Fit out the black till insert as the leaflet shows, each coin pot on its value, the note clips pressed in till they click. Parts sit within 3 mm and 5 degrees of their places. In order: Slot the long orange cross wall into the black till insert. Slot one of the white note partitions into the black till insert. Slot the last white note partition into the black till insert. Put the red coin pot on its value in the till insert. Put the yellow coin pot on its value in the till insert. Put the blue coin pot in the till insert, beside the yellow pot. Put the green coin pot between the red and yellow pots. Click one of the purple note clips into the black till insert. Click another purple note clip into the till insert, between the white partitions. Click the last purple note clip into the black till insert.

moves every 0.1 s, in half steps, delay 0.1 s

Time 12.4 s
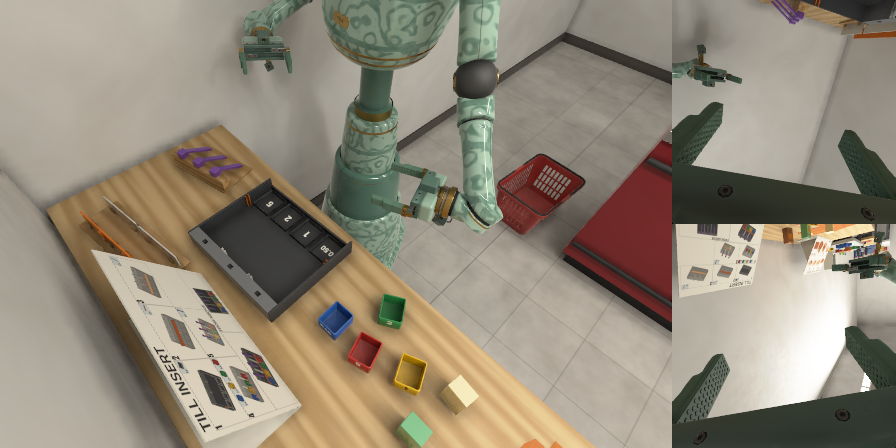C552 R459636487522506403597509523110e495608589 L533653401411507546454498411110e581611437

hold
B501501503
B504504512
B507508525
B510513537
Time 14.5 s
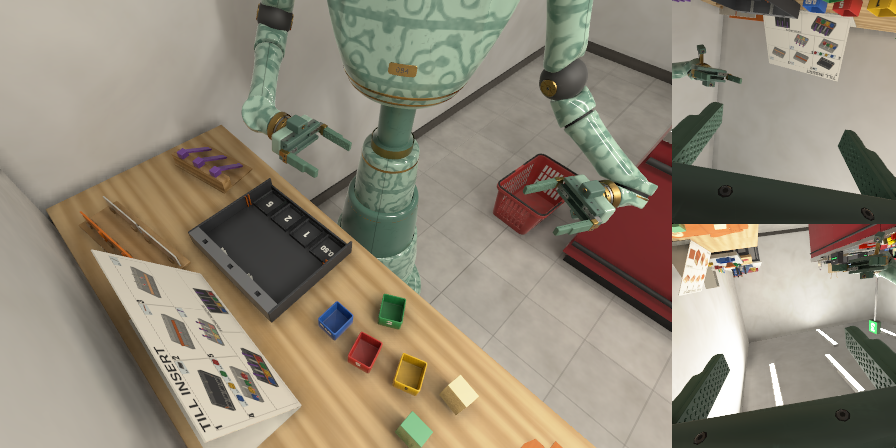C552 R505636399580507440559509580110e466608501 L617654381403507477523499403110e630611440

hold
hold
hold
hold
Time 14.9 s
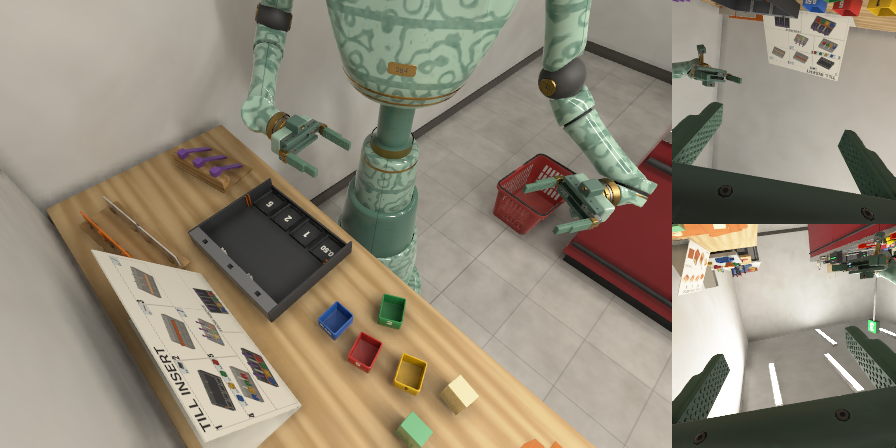C552 R504636400580506440559509580110e465608501 L616653382403507477523498403110e630611440

hold
hold
hold
R498498498
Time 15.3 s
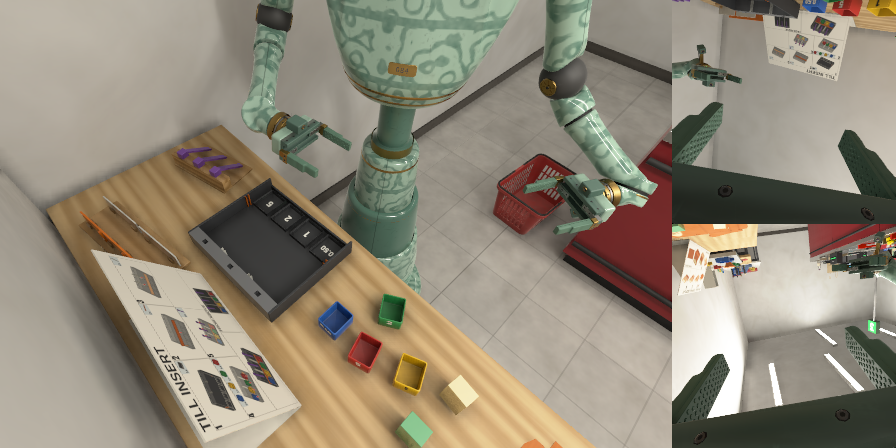C552 R504636400580506440559509580110e465608501 L616653382403507477523498403110e630611440

R494496490502504498500
R487494478502510496500e492500492
R479492467504514492500e486500486
R467490455508518490500e481500481
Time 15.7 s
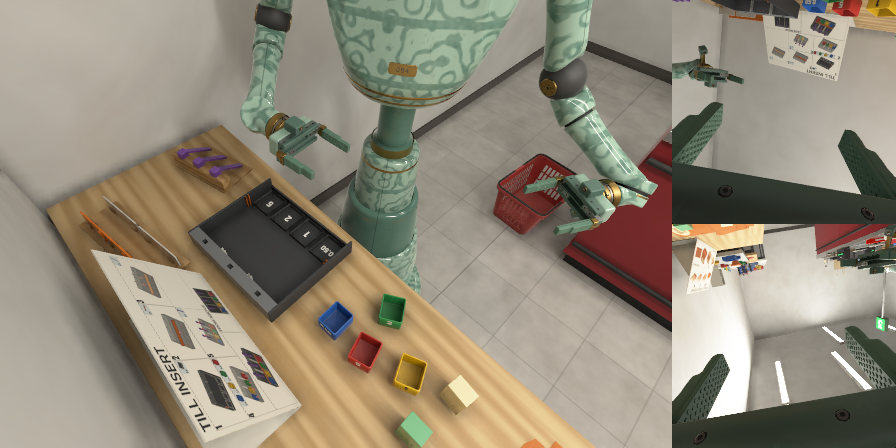C552 R501635395576505436564505576110e464608499 L616653382403507477523498403110e630611440

R456486441510524486500e479498477
R446486431512530484500e475498473
R436488426515534480500e471496471
R422490422519540475500e469494467
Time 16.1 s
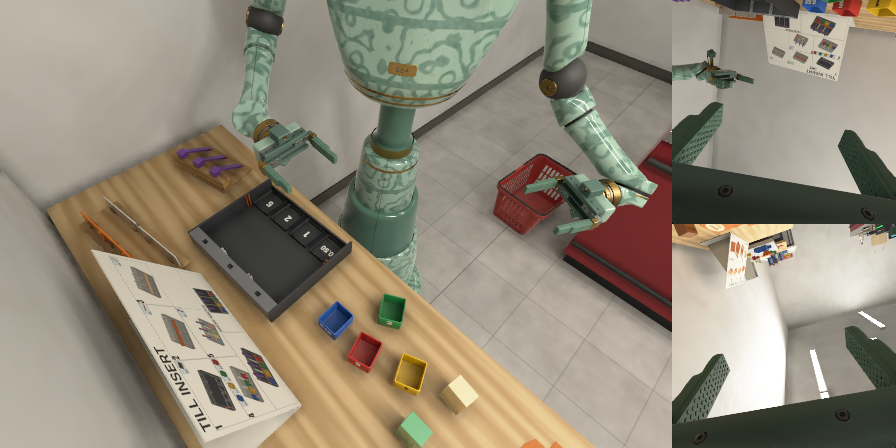C552 R490632381562502421578490561110e458608493 L616654382403507477523498403110e630611440

R408494419523544473500e467492465
R394500419525548469500e463488461
R380508421529554465500e459484459
R370518432535556465500e459482459
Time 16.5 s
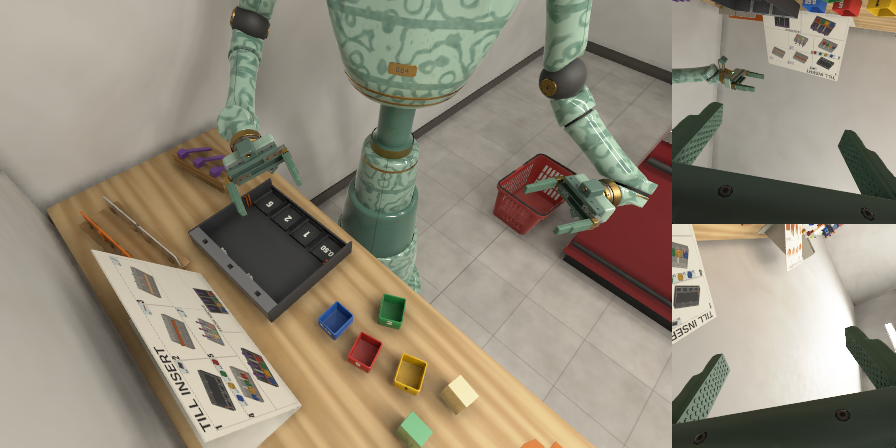C552 R467632363532508406588461527110e450605484 L616653382403507477523498403110e630611440

R362526444537560463500e459478459
R355532458539564461500e457474457
R357542478543564461500
R354544496543568461500
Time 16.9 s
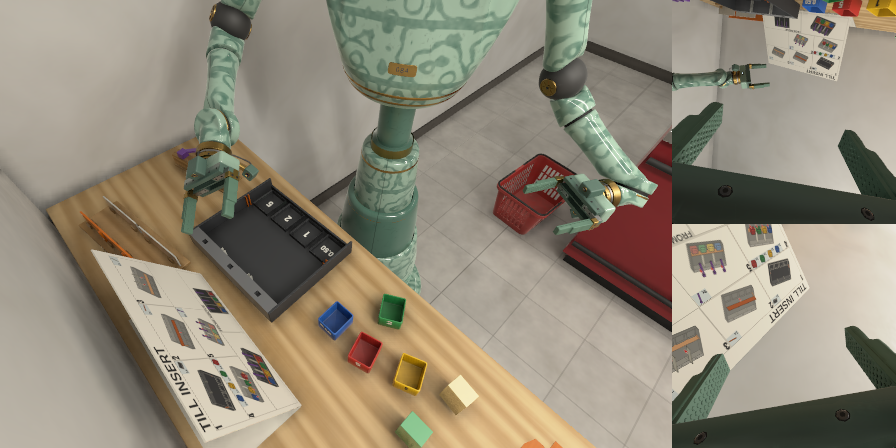C552 R437639354495532405573436475110e441599475 L616653382403507477523498403110e630611440

R360544518543570463500
R371542540543570465500e461462467
R382534557545568467500e459456467
R396526571543566469500e463456471
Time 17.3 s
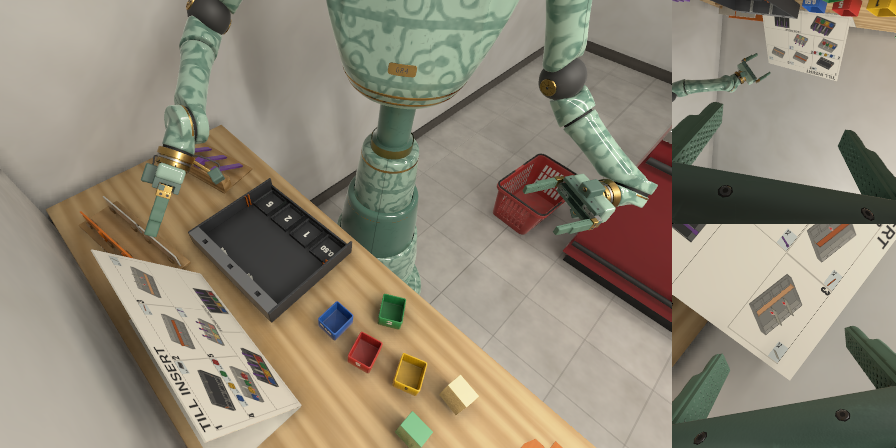C552 R409648361465564431528437427110e432591468 L616653382403507477523498403110e630611440

R410516581541564473500e467456475
R424504586541560475500e469456477
R440494590539556477500e471458481
R452484589537550481500e474460485
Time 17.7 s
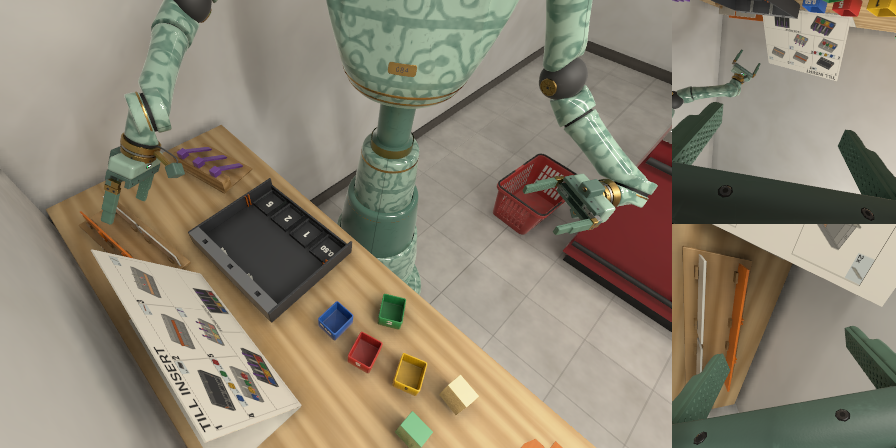C552 R393650379459587472480461410110e425582464 L616654382403507477522498403110e630610440

R464476583534544483500e478464487
R472472575532540485500e482466489
R480470567528534487500e484470490
R484470560524528489500e486474494
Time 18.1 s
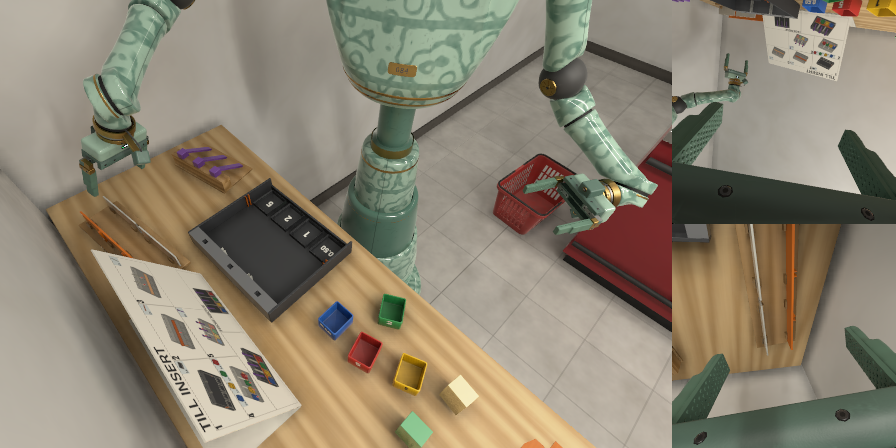C552 R386644396466594504450485414110e420574462 L616653382403507477523498403110e630611440

R489472550520522491500e490478496
R491474540516518494500e492482496
R495480528512514496500e494488496
R496486518508508498500e496492496
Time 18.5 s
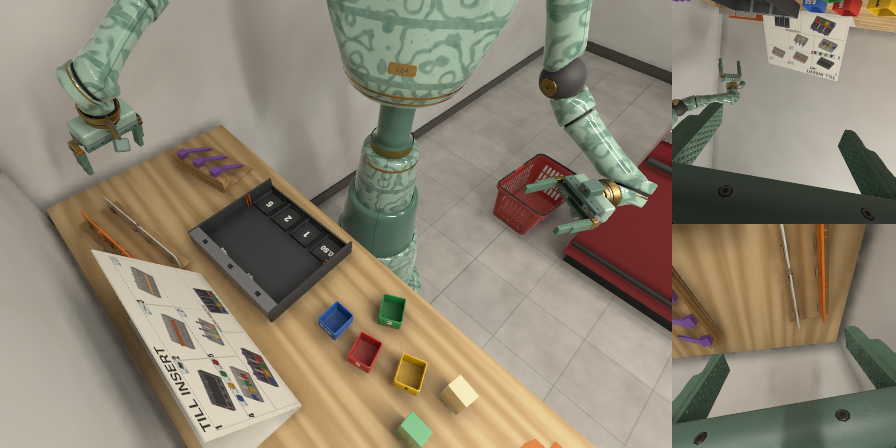C552 R384639405472594519438498421110e418570462 L616653382403507477523498403110e630611440

R498494510
R498498504502502500500
R500500500
hold
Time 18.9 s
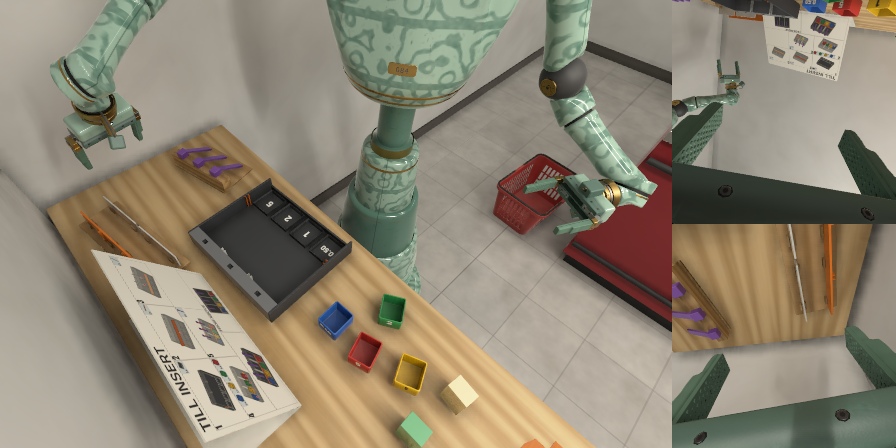C552 R384638406473594522437500422110e418570461 L616653382403507477523498403110e630611440

hold
R500498500500500500460 L500496498496504494470
R500498502500500500460 L498492492492508488500
R500500502500500500460 L496488486487512480500e508498504
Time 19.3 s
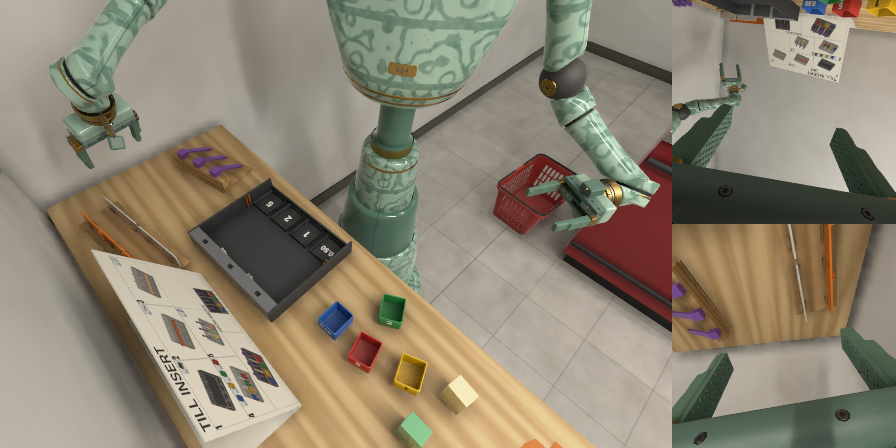C552 R384638406473594522437500422072e418570461 L616653381403511480520494402080e630611440

R500500500500500500464 L496484482483516474500
L497480476479522465500e514496498
L497476468473526457500
L497472462469532451500
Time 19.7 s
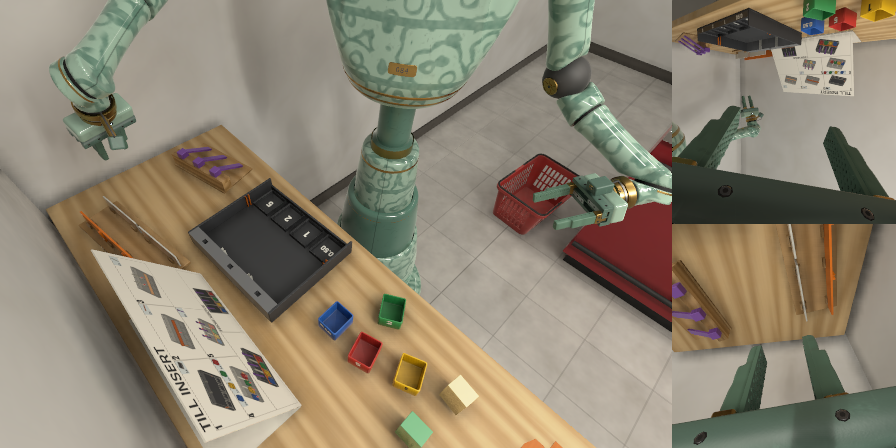C552 R384638406473594522437500422036e418570461 L615649375406534492499476403080e632610439

L497470460467534449500
L499470458465534447500e509492476
L501468456465534447500
L503468456467534447500
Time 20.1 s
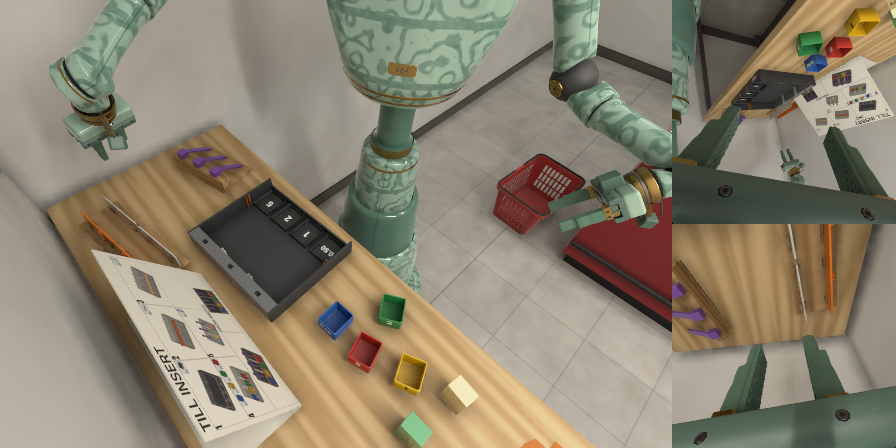C552 R384638406473594522437500422036e418570461 L615642366426567501462460417080e634608434

L505466454466532445500e511488470
L505466452464534445500
L505464452465534447500
L505462448465534447500
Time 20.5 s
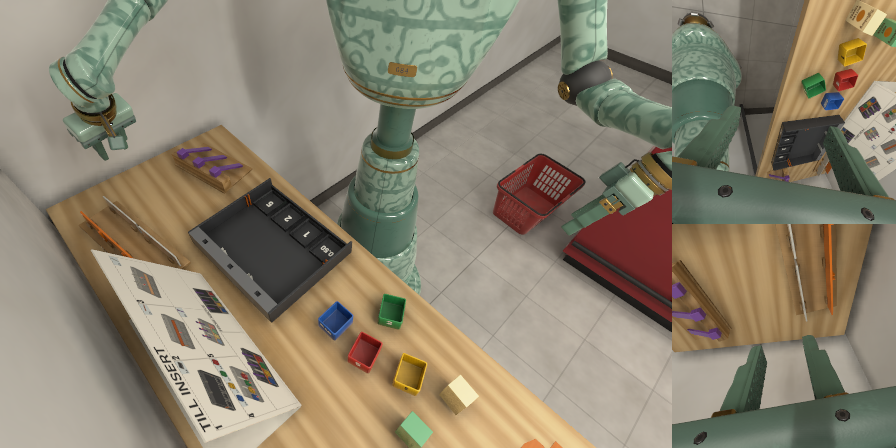C552 R384638406473594522437500422036e418570461 L616635355460591495427464442080e635606427

L505462448467534447500e475498467
L505462452469530451500
L505464456471528455500
L503472464475524463500
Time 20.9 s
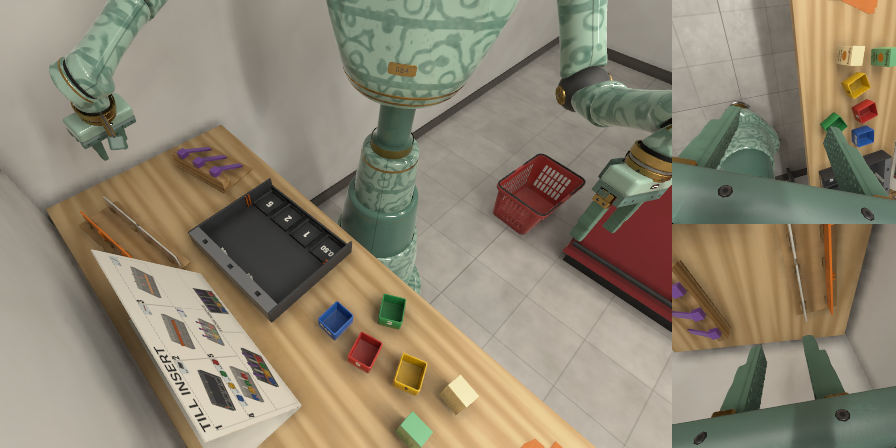C552 R384638406473594522437500422036e418570461 L617627344492597478406486469080e631605420

L503476470479518471500
L503482480485512478500
L502488488492508486500
L500494494496504494500
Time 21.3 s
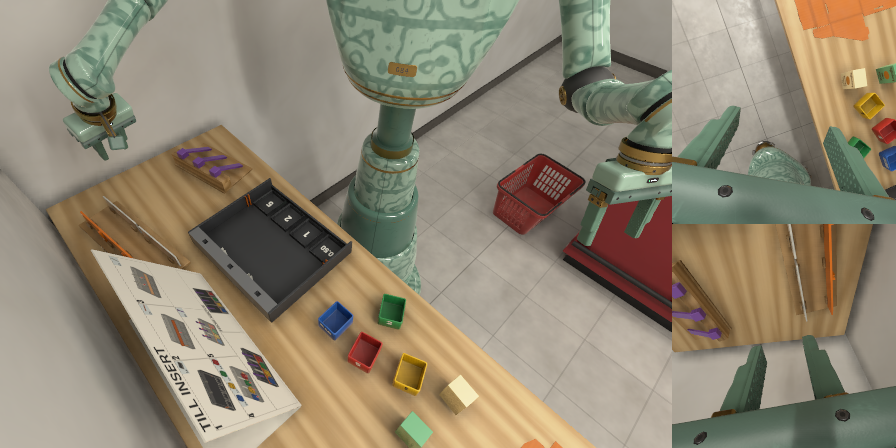C552 R384638406473594522437500422036e418570461 L618623339506594467402500480080e631604419

hold
hold
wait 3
L500498502
Re496506504 Le496512494
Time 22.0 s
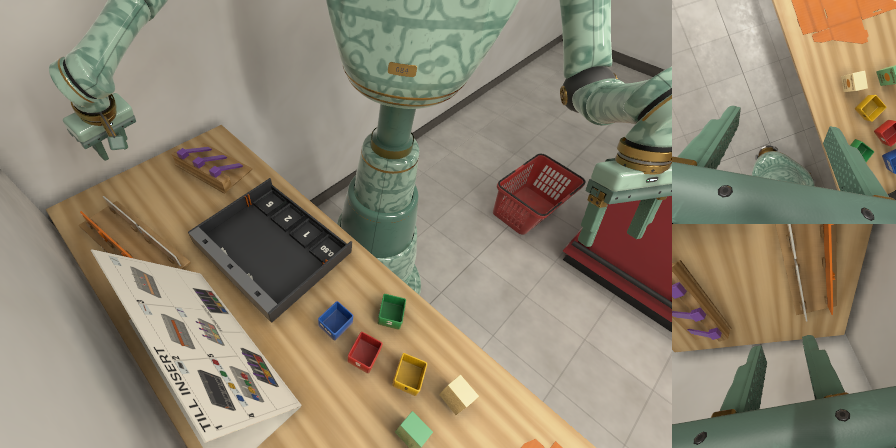C552 R384638406473594522437500422036e418570461 L618622339507594466402500481080e632604419

R500498500e492512506 Le494522490
Re492516506 Le494526486
R500496500e492516506 Le492526482
Re490520508 Le491530480
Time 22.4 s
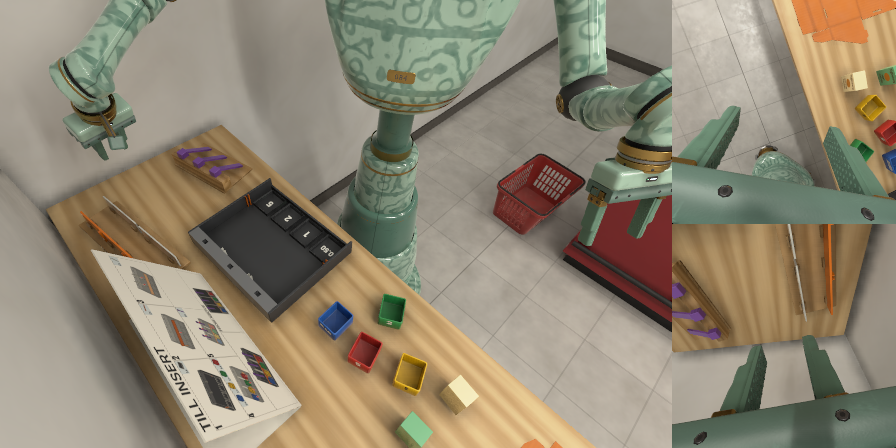C552 R384638406473594522437500422036e417573463 L618622339506594466402500481080e630609416

Re490522506 Le491532478
Re492522506 Le495530478
R500500500e492522504 Le503524478
Re494520504 L502500502e515518482
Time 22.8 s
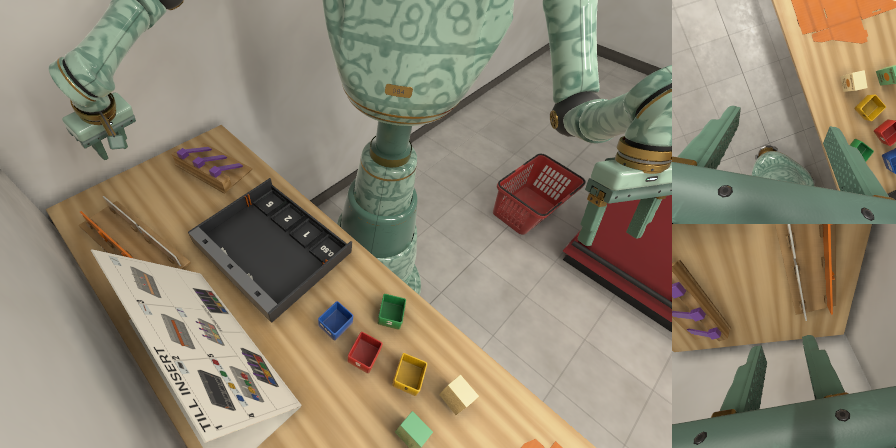C552 R384638406473594522437500422036e415578464 L617622339506594466402500481080e630616412

Re494516502 Le526508485
Re496512502 L502502502e528502489
Le520500493
hold
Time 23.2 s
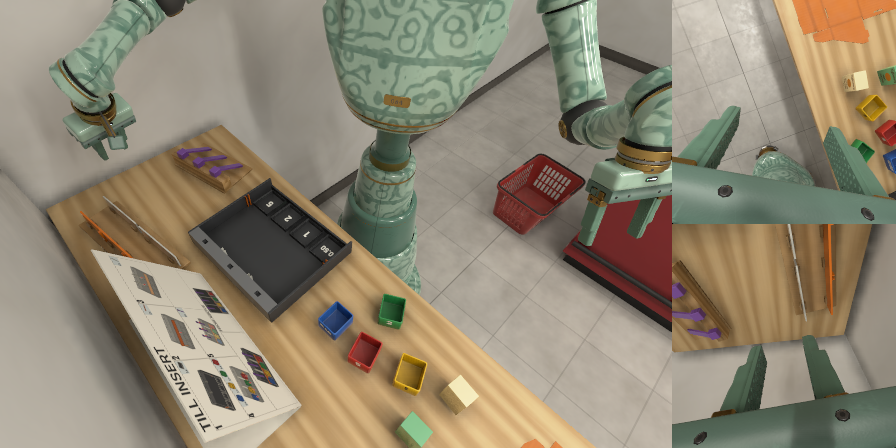C552 R384638406473594522437500422036e414580464 L618622339507594466402500481080e635617409

hold
hold
R500504500 L500504502e516494500
R500512500e500510500 L500512502e552482501
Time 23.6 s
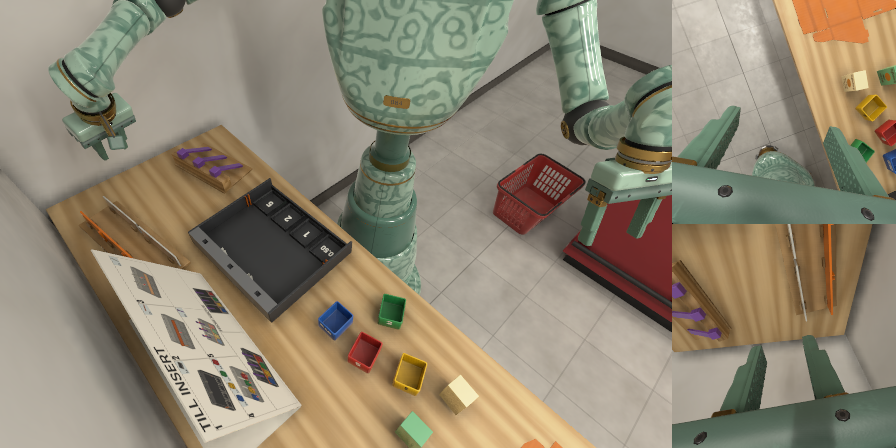C552 R384638406473594522437500422036e414581464 L618623339507594466402500481080e636616409

R502522500e498520500 L500524502e572478500
R502532502e498532502 L502534500e570482498
R500542502e498538502 L502542500e560490498
R498552500e500542500 L500550500502500500500e552496501
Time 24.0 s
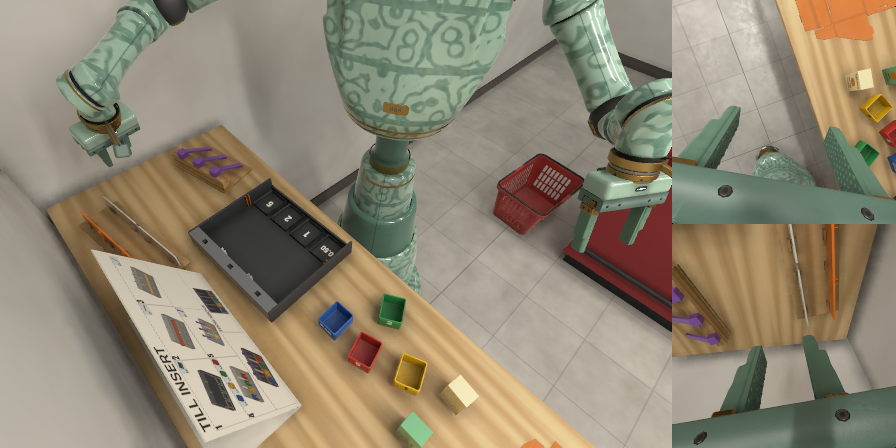C552 R384646406473594522437500422036e414587464 L618630339507594466402500481080e650613409

R498548500e500542498 L500550502e540502499
R500542500e498540500 L502542502e532508499
R502540502e496538500 L502538500e526512497
R502540500e498538500 L500540500e522514497
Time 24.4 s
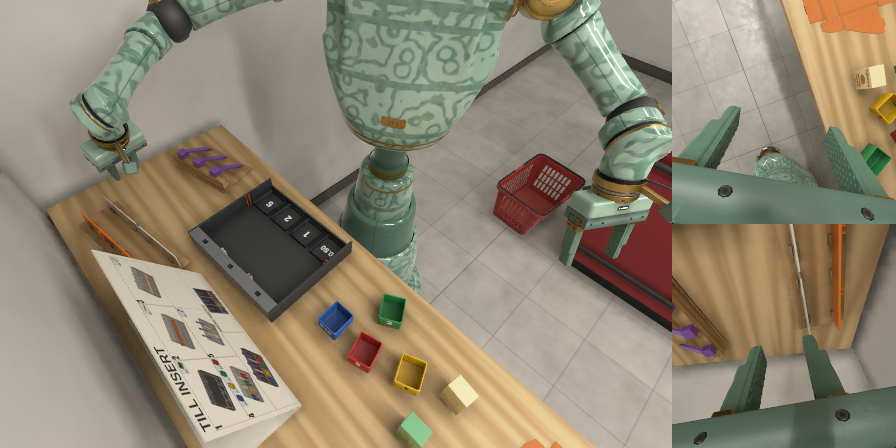C552 R384656406473594522437500422036e414596464 L618640339507594467402501481080e658615408

R500538500e498538500 L500540502e520514497
R500540500e498538500 L500540502e518516498
R500538502e496536500 L500538500e516516496
R500538502e496538500 L500538500e516518496
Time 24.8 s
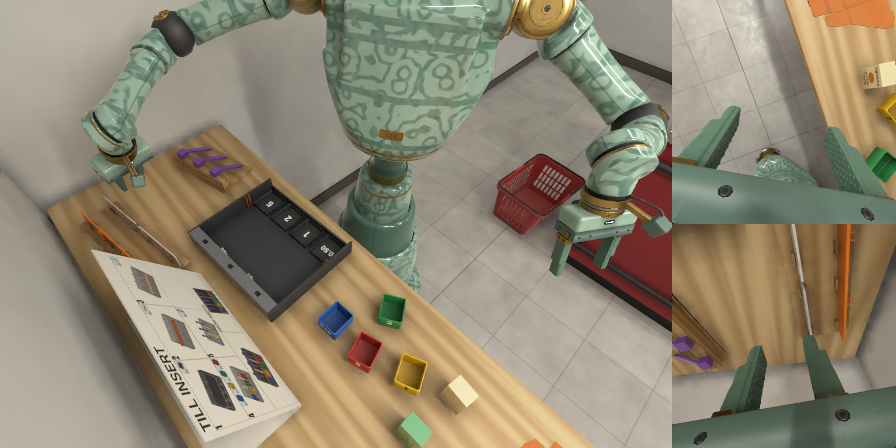C552 R384665406473594522437500422036e413604464 L618649339507594467402501481080e661618408

R500540500e496538500 L500540502e514520496
R500542500e496538500 L500542500e514520496
R500544500e496540500 L500544500e514520496
R500540500e496540500 L502540500e512520496
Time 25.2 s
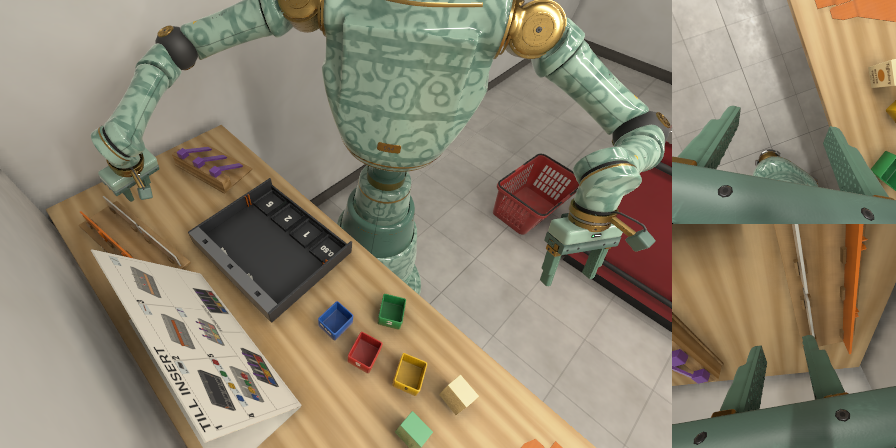C552 R384674406473594522437500422036e412613464 L618658339507594466402501481080e664623406

R500540500e496538500 L500540502e512520496
R500540500e496538500 L500542502e512520496
R500542502e496538500 L500542500e512520496
R500538502e496536500 L500538500e510518496
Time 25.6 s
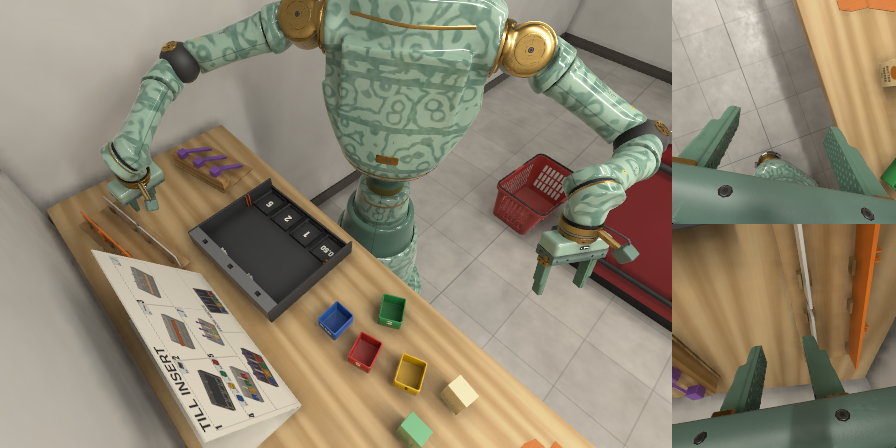C552 R384682406473594522437500422036e412619464 L618666339507594466402500481080e666626406

R500532500e494532500 L502532502e510514496
R500522500e494526502 L500522502e510510494
R500512502e496514502 L500510502e508500496
R500502502 L502502502500500502500
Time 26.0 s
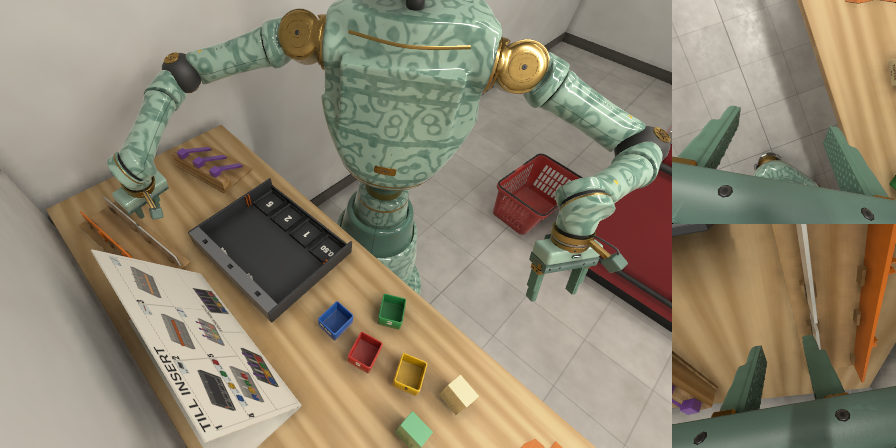C552 R384689406473594522437500422036e410627465 L618673339507594466402500481080e669629404

hold
hold
hold
hold
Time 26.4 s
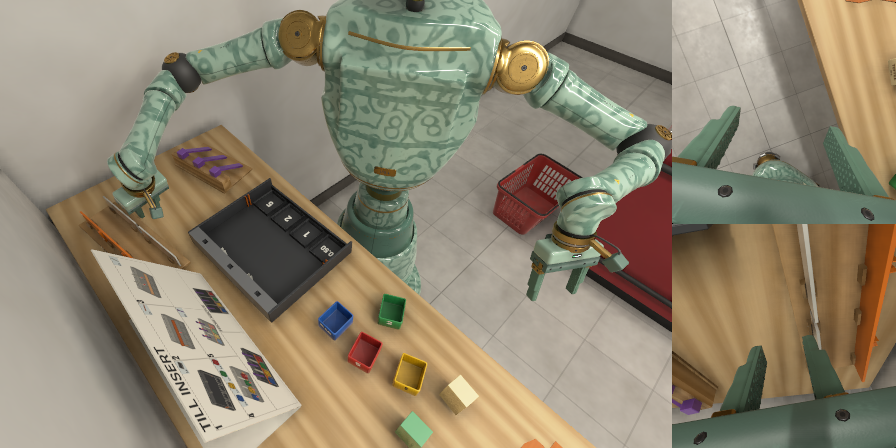C552 R384688406473594522437500422036e410626465 L618673339506594466402500481080e669628405

R492500488500498500500
R481500473500494500500
R469502451498490500500
R458504435498488500500
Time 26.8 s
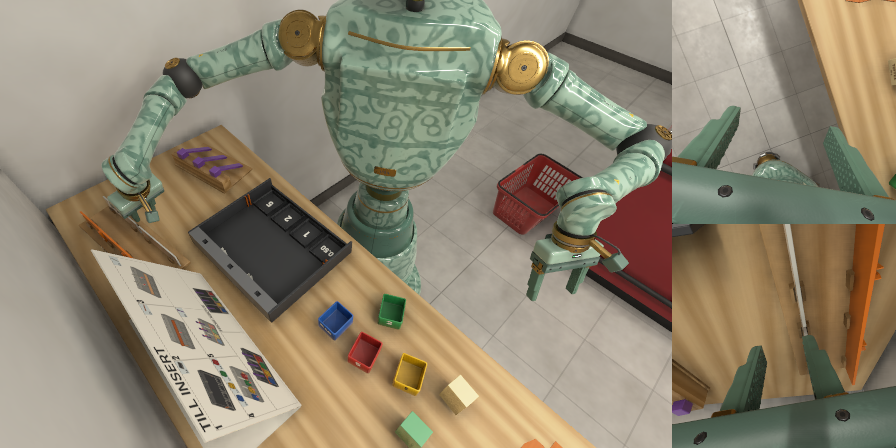C552 R380689400473594520440500420036e412630459 L618673339506594466402500481080e669628405

R456504431500488500500
R458502433500488500500
R469500449498490500500 L500500500
R479500467498494502500
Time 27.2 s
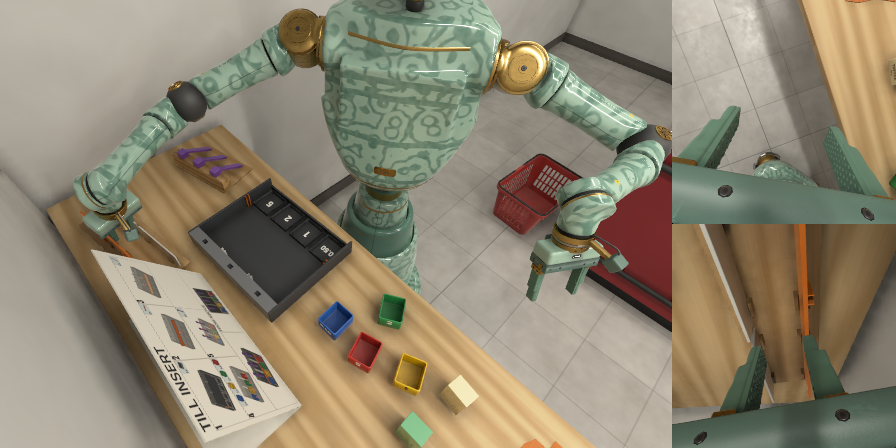C552 R372689386472594518447501415036e417633442 L618673339506594466402500481080e669628405

R488500484
R496500496500498502500
hold
hold
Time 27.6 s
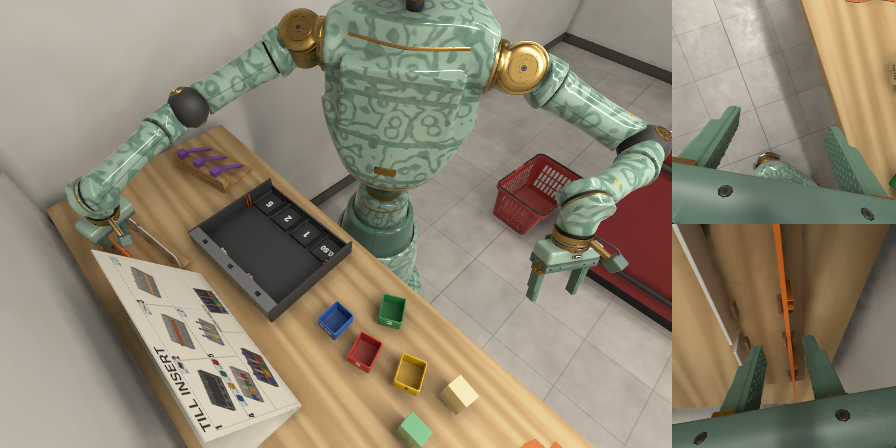C552 R370689384471594518448500414036e418633439 L618673339506594466402500481080e669628405

B502501499
B506503495
B512506489
L500500498 B518509483
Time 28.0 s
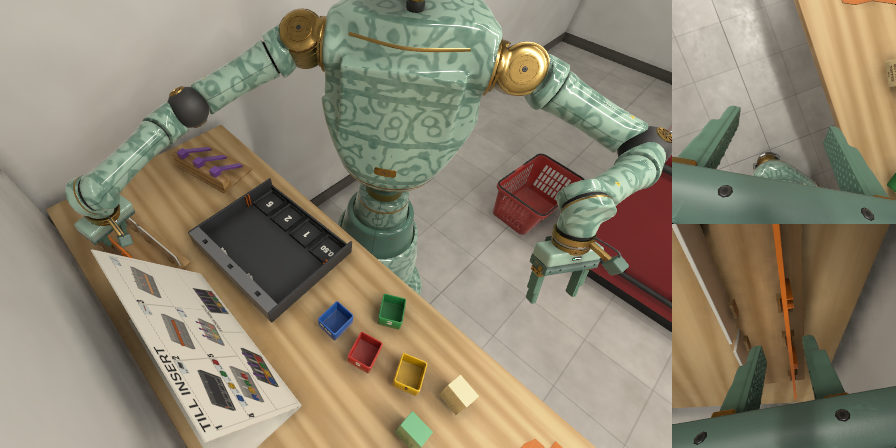C552 R369689385471594518447500415036e419633439 L616672336506594466402500483080e669628400

B522511480
B523511479
B523511479
B521511480
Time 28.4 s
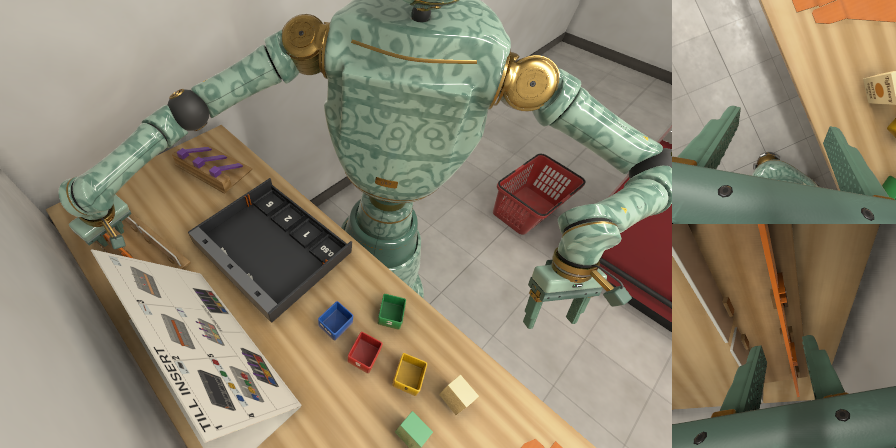C552 R367689385472594519442500418036e419633437 L611673322504594466401500488080e667628386

B518509483
B513506489
B506503495
hold
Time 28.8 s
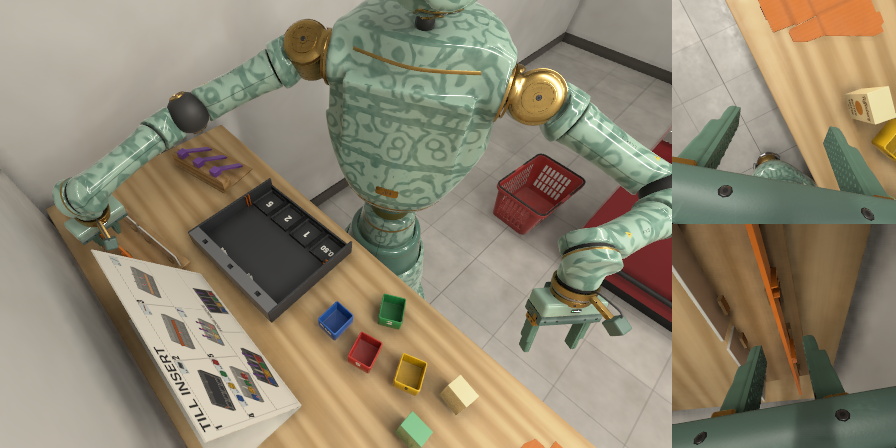C552 R365690385473594521439500421036e420633434 L606673311502594466400500492080e665628371

hold
hold
R500500498
hold
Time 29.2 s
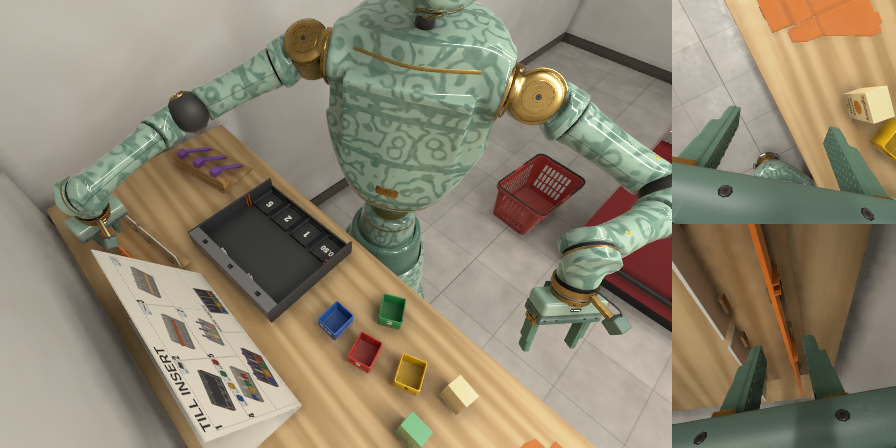C552 R365690385473594521439500421036e420633435 L606673312502594466400500492080e665628371

hold
R498514504
R496530506
R492544510
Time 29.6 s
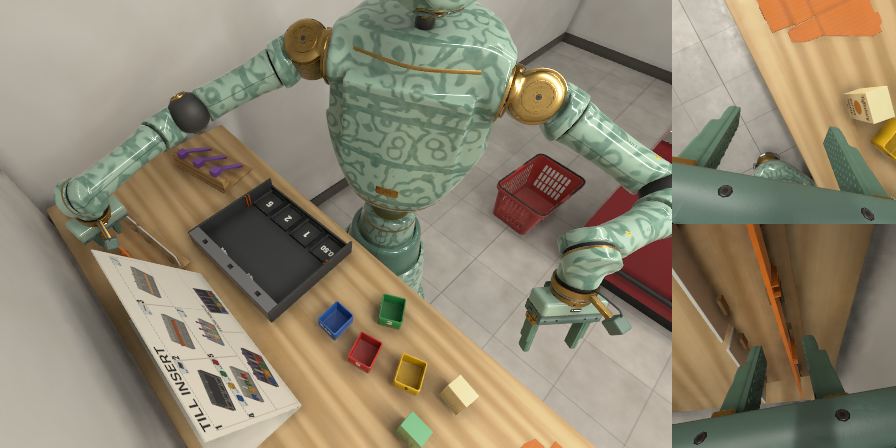C552 R365693386473594521439500421036e420634434 L606673312502594466400500492080e665628371

R490550512
R488546512
R488540510
R492530508
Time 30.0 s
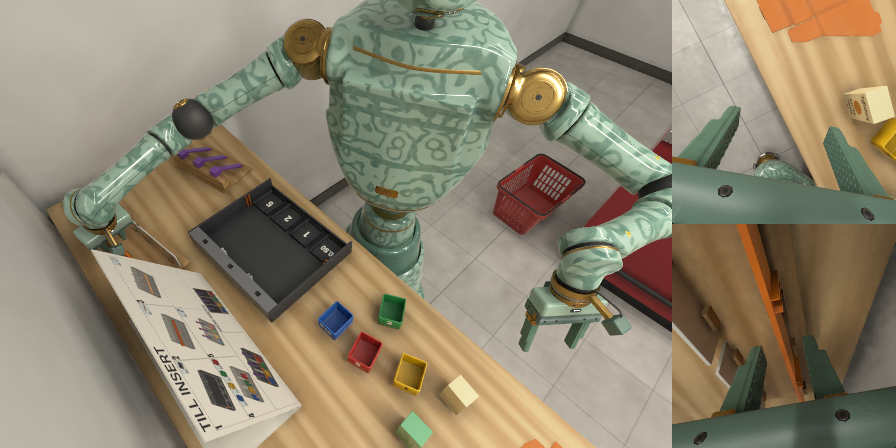C552 R362703388473594521439500421036e422637432 L606672312502594466400500492080e665628371

R494522506500500502464
R496512504
hold
hold
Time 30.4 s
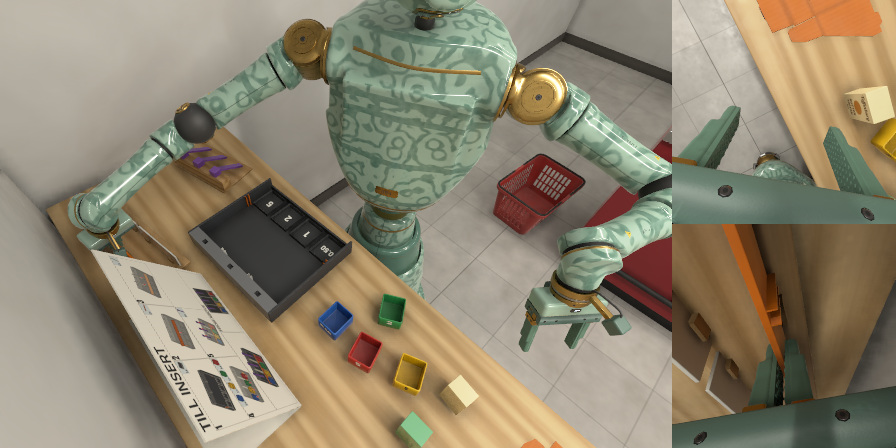C552 R361706389473594521439500421004e423638431 L606673312502594466400500492080e665628371

R500496500
R500484500
R500468500
R500446500
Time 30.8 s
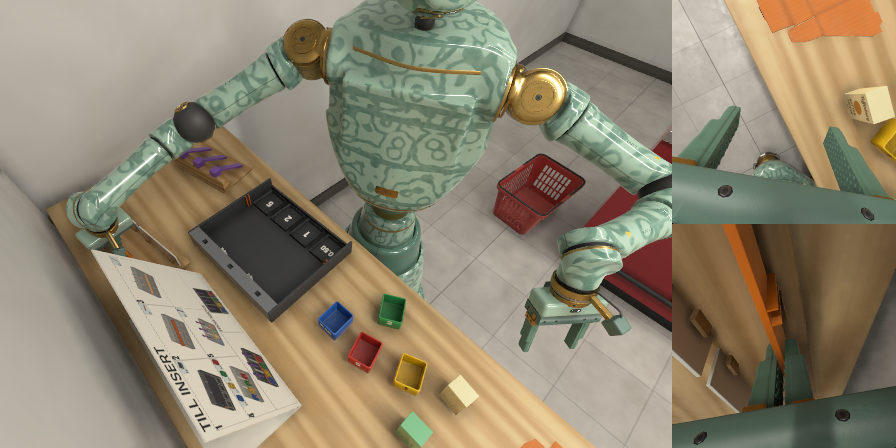C552 R361703389472594521439499421004e422637432 L606673312502594466400500492080e665628371

R508428502
R536426511498502498500
R569440524
R593464533500504500500
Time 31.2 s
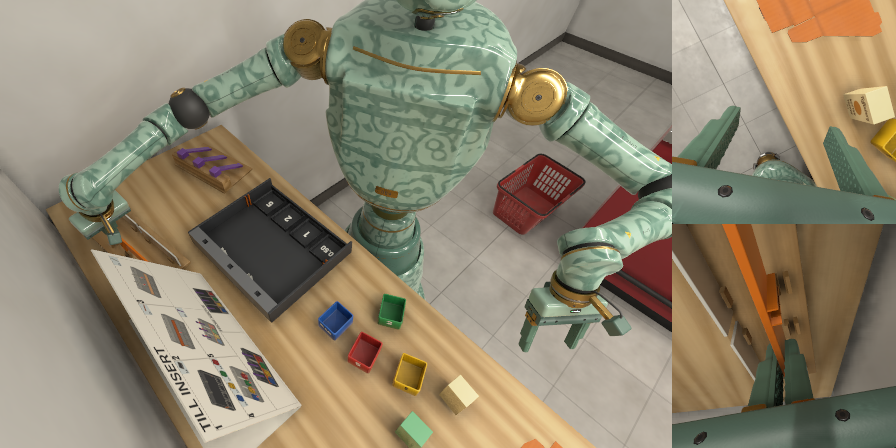C552 R369688391472594520438498421004e417633445 L606673312502594466400500492080e665628371

R609486537e484476574
R615500537502504498500e488472562
R617502539502504496500
R619502537502504496500
